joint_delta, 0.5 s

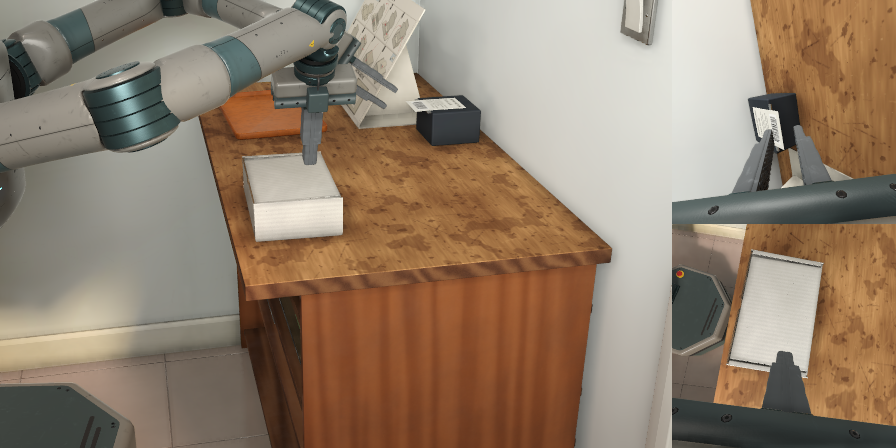R joints 110 30 -95 79 121 -85 -50, 667 -106 142, -5 34 -94, 99 16 0, 0. L joints 112 47 -114 97 50 -57 -13, 835 351 108, 80 14 -58, -57 -10 -82, 30. Torso joints 485. Base. Camera 658 -1578 682, 3 91 -41, 100 -4 0

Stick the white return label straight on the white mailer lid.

R500500500499500500500500 L477487500442505538474500 B500500500
